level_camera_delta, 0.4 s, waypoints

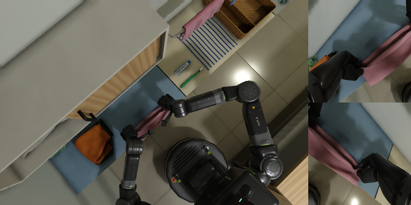R 70 1147 110, 18 97 -15, -75 24 62, 0, tips 15 48 121, 22 59 126, 3 54 124, -12 51 122, -28 53 110. L -107 1148 -37, 13 97 -20, 56 -24 -80, 0, tips 16 -42 124, 22 -54 126, 4 -52 125, -12 -48 122, -28 -50 110. Base. Camera 1179, 0 99 12, 100 0 0

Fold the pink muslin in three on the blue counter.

R495503504503500503519t500481504i499503499m501509501r500512500l500511500 L497502505502500502514t499510501i499493500m500491501r500487500l500488500 B500500500
